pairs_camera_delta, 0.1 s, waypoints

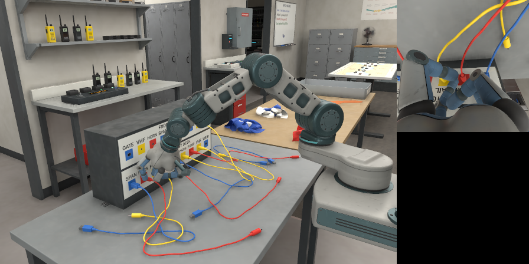R -153 161 1071, -37 72 58, -93 -27 -26, 34, tips 0 -25 127, -23 0 98, 0 29 158, -28 0 157. Base. Camera 571, -2 -95 -31

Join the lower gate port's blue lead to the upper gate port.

position x=+15 y=-5 z=-10 rotation rx=-0.4 ry=-4.4 rz=-2.0 grip=+1 index index_x=+0 index_y=+0 index_z=+0 middle middle_x=+0 middle_y=+1 middle_z=-1 ring ring_x=-1 ring_y=+0 ring_z=-1 | base forward=+0 left=+0 turn_left=+0.0
